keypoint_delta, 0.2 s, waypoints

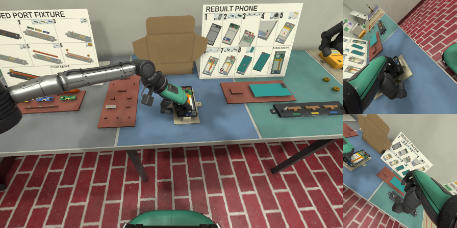R 358 205 295, 0 100 -1, -17 1 98, 24, tips 17 20 106, 16 73 108, 6 44 74, -10 40 66, -21 39 59. L 14 470 358, -4 100 0, -100 -4 -2, 20, tips 16 -21 106, 18 -69 104, 6 -44 74, -9 -40 66, -21 -39 59. Base. Head 0 45. Camera 496, 0 80 61, 100 0 0

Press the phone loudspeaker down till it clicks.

R500501503499499503501500494t500500500i500501500m500500500r500500500l500500500 L498514501490498498499501498t500500500i498494507m500500500r500500500l500500500 B500500500 E500499
